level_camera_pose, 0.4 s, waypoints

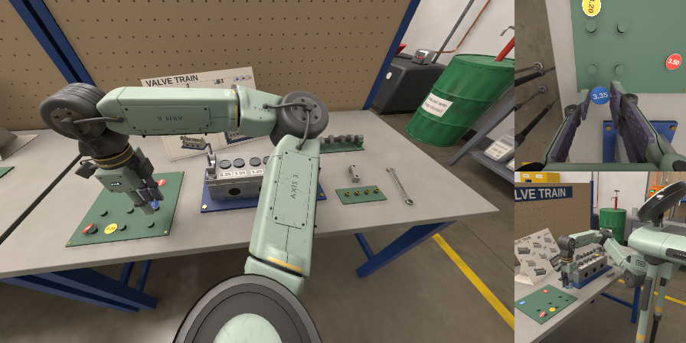R -277 369 259, -1 100 0, -13 0 99, 29. Base. Head -7 45. Camera 459, 0 70 71, 100 0 0
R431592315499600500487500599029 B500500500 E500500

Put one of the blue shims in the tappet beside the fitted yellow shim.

R457568326500600500487500599026
